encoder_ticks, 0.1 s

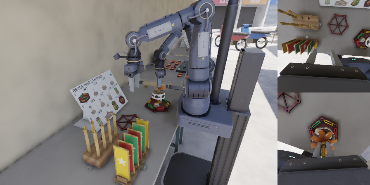R joints -14 31 20 118 -36 50 30, 349 -56 999, 0 0 -100, 49 -87 0, 17. L joints -76 24 -109 106 6 71 -34, 341 348 1148, 0 0 -100, -1 -100 0, 46. Torso joints 585. Base. Camera 8 988 1460, 40 -81 -43, -90 -43 -2
1889,2396,2271,3395,1637,2617,2392,17,1185,2318,810,3249,2115,2857,1660,46,585,0,0,2048

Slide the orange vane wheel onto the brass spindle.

1890,2397,2272,3394,1638,2618,2392,28,1186,2318,810,3249,2115,2857,1660,46,585,0,0,2048
